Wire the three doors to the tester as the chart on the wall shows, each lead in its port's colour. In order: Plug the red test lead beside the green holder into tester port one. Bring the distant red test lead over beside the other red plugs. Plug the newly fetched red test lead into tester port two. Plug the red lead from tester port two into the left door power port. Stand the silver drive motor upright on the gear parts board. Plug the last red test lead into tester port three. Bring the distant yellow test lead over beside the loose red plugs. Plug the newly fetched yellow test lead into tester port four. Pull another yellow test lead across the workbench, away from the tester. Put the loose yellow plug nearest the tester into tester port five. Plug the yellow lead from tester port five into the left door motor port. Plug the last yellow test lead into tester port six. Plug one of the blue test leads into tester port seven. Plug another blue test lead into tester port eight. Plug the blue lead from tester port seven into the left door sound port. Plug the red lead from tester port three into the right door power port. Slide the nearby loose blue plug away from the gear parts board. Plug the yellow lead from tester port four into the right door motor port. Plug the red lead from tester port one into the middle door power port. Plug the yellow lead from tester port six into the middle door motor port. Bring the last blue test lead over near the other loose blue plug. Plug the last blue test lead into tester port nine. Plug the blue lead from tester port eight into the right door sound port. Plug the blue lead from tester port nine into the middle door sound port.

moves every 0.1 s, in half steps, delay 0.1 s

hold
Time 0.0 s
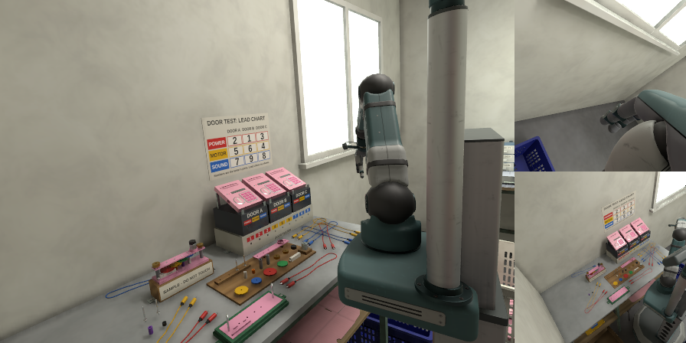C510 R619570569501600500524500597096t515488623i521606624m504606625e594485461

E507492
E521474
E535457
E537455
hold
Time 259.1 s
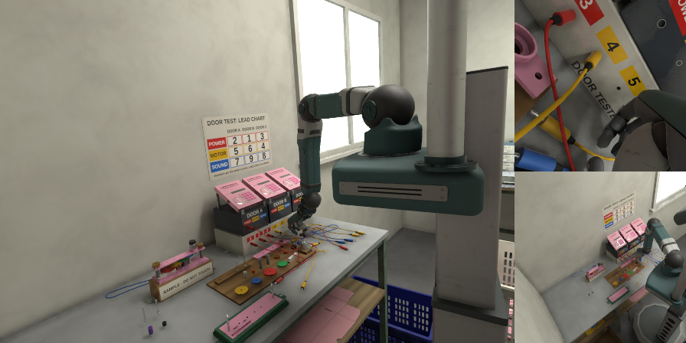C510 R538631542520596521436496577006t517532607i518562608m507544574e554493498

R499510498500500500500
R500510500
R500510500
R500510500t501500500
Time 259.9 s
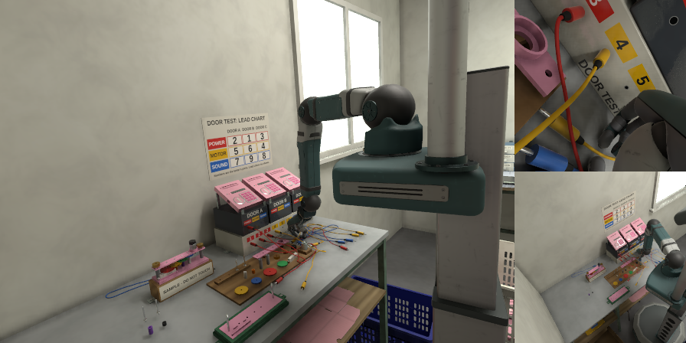C510 R538632542519596521436496577005t517533606i518561607m507544574e554494498

Ri499500501
Rt501504501i500496501
hold
Ri501496501
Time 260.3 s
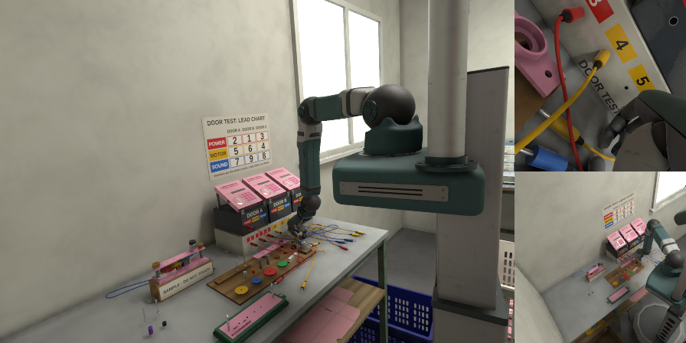C510 R538632542519596521436496577001t517535606i518558607m507544574e554494498

Ri501496501
Ri500496501
Rt501497500i500496500
Ri500496500
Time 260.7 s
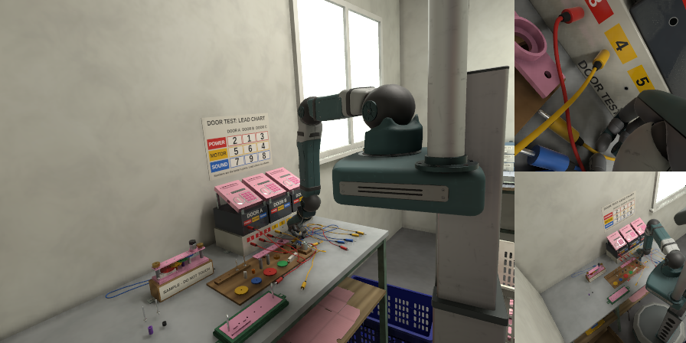C510 R538632542519596521436496577000t517536606i519554607m507544574e554494498

Ri500496501
Ri500497501
Ri500497501
Ri501497500
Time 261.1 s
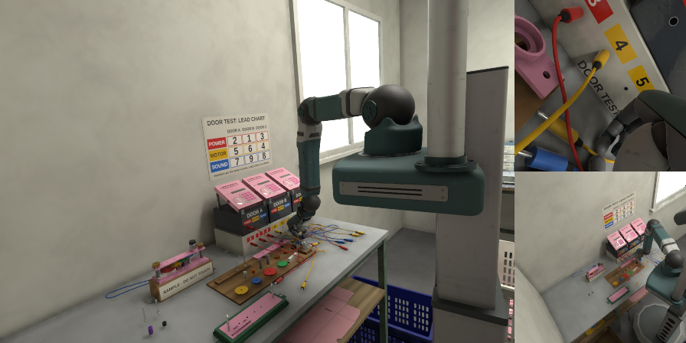C510 R538632542519596521436496577000t517534606i519550607m507544574e554494498

Rt501501500i500500501
Rt501504499i500498499m500500498
Rm500500497
Rm500500497
Rt501503499m500500497
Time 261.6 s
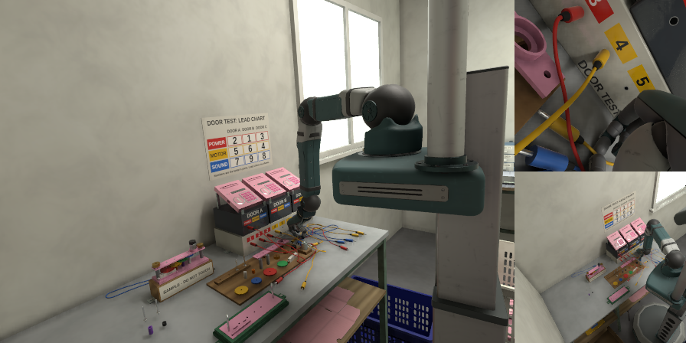C510 R538632542519596521436496577000t517536605i520550606m507544572e554494498

Rm500500497
Ri500497499m500500497
Rm500500497
Rm500500497
R505506496m500500497
R505500496
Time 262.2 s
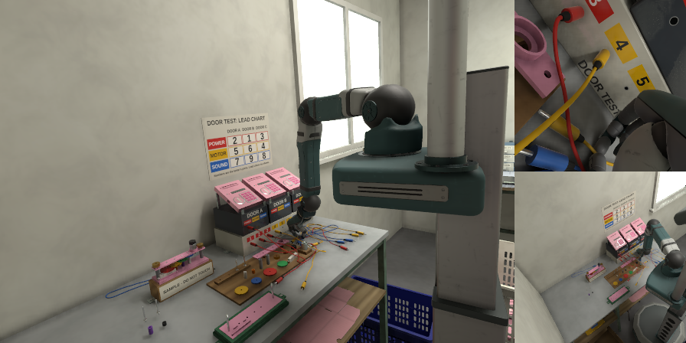C510 R538632542519596521436496577000t517536605i520550606m507544566e554494498

R507496499497506503500
R511492506494514508500
R516490515492524515500t500502500
R520490523489534520500i500498500m499500502
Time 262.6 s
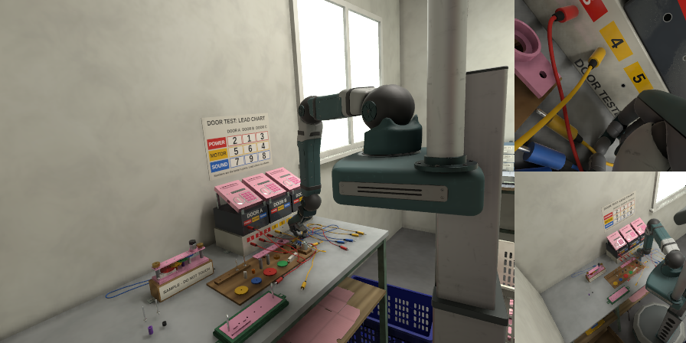C510 R539631542517597517442496581000t518536606i520549607m507544565e555493498

R518492521487532519500
R516494515491524514500m500500502
R509496508495514510500i501497498m500500502
R504498505498506504500t501503499
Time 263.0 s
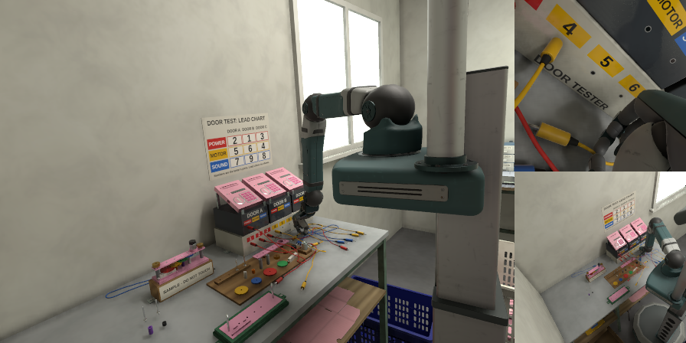C510 R542629546508599507460497592000t517535606i519549608m506544567e558491499

hold
R503502500500500500500
Rt500503499
R500500500
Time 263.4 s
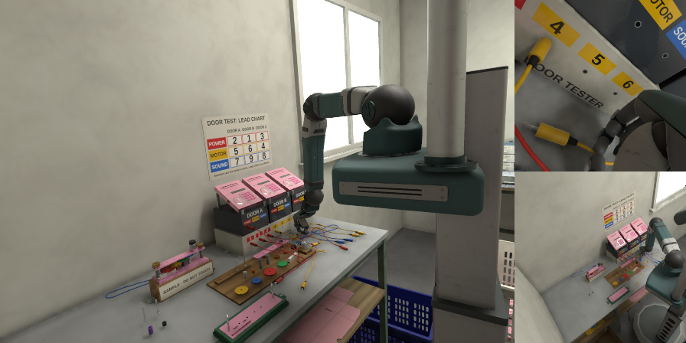C510 R542629546507600507461497592000t518536606i520549607m506544568e559492499

hold
hold
R502494499498508504500
R504484499496516511500
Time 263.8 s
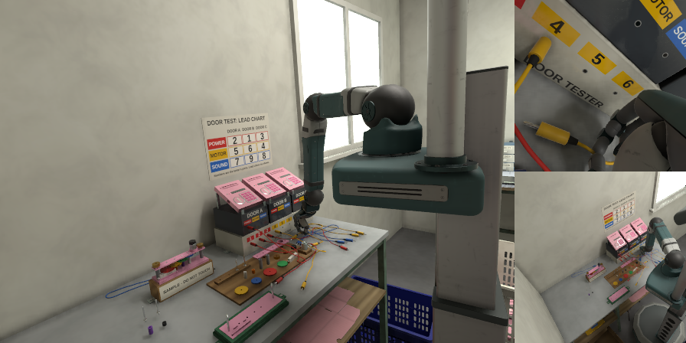C510 R542629546507600506462497592000t518536606i520549607m506544568e559491499

R509470498494530521500
R511460498494542529500
R510462496497550540500
R505472496503552546500
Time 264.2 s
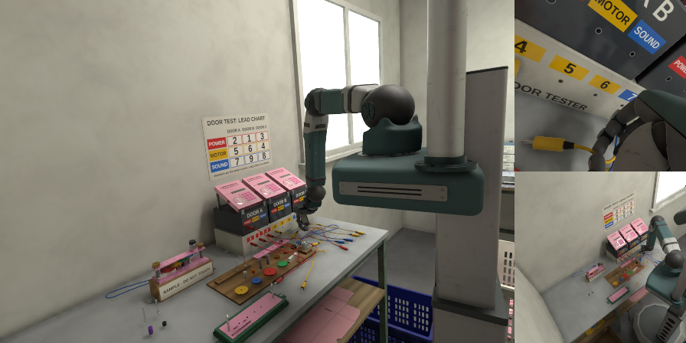C510 R543622545490599503486495599000t518536606i520549607m506544568e561485499

R502486496505552549500
R500492497508550552500
R499496496509544550500
R502502496508538546500
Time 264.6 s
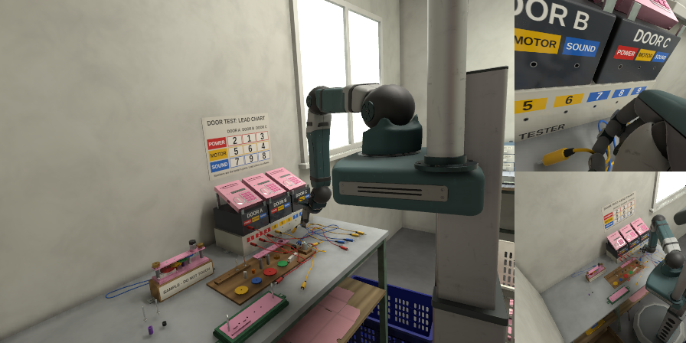C510 R542619545459590517525494597000t518536606i520549607m506544568e562488500

R509516495505526530500t500504498m500500499
R516532494503514516500t500503499
R519538494502508506500
R517536496m500500501
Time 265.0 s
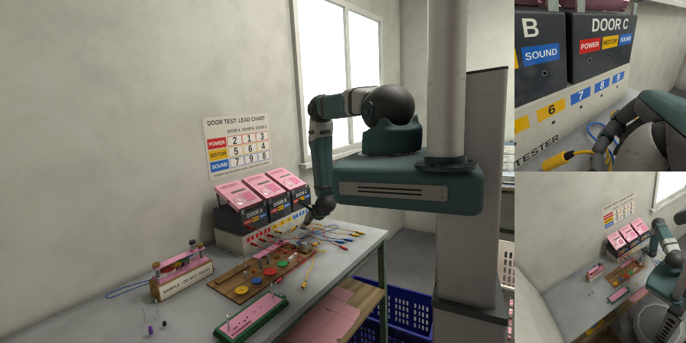C510 R544624544446580528542497591000t518536607i520549607m506544567e563497501

R513534497500502500500
R511530498500502500500
R509524498500502500500
R507518499
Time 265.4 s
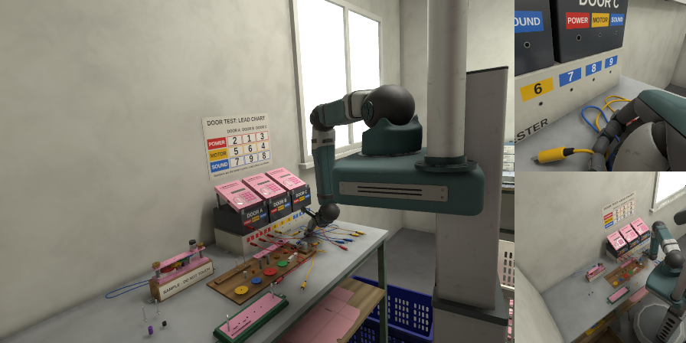C510 R546629544447580529543496590000t518536607i520549607m506544568e565503501

hold
hold
hold
hold
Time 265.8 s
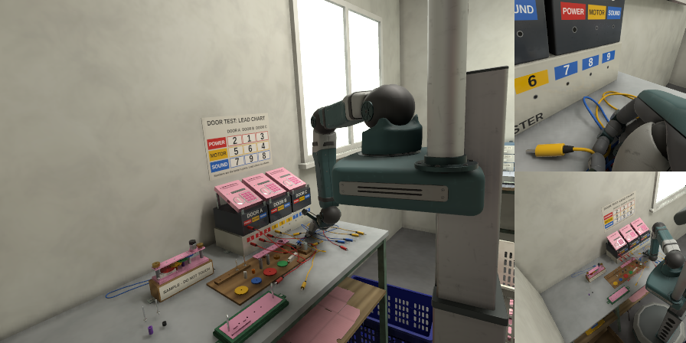C510 R547631544447580529544496590000t518536606i520549607m506544568e565504501

R503504495m500500499
R508506491500502500500i500497498
R511506488t500504498i500496498m500500498
R509506486
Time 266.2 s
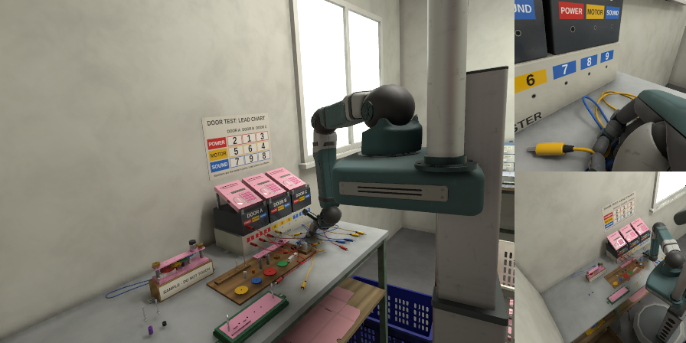C510 R548631543447579530544496590000t518536606i520549607m506544567e566504501

R506506489m500500498
hold
hold
Rm500500499
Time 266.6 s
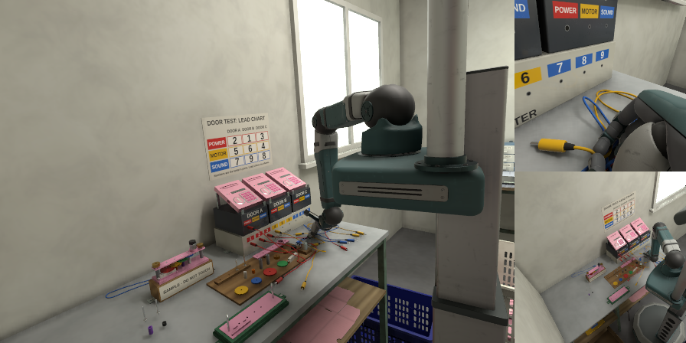C510 R549631542447580530545496589000t518536606i520549607m506544565e566504501

hold
Rt500502499i500500499m500500501
Rt500499499i499508500m500500502
Rt500496501i498513501m500499507
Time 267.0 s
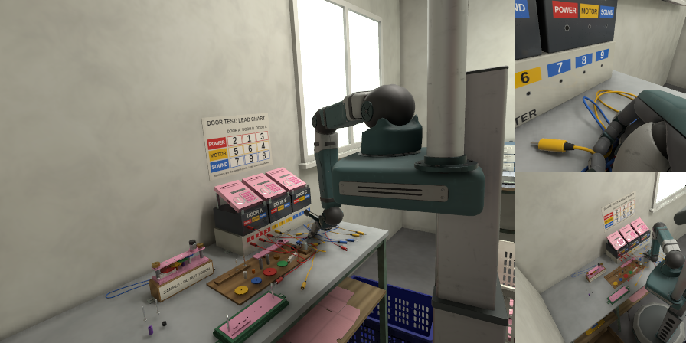C510 R549631542447580530545496589000t518536606i520550607m506544566e566504501

Rt499495501i498513502m500500505
Rt498494501i498512502m500500504
R499504498498500501500t498494502i499509502m500500504
Rt498494502i499506501m500501505
